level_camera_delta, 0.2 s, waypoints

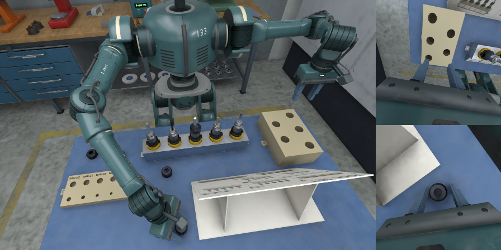R -41 672 131, 41 90 -12, -26 -1 -96, 56. L 398 453 502, 0 100 0, -100 0 -6, 46. Base. Camera 690, -2 77 64, 100 3 0

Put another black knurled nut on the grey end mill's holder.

R500499501500500500474 L500501500499500499500 B500500500
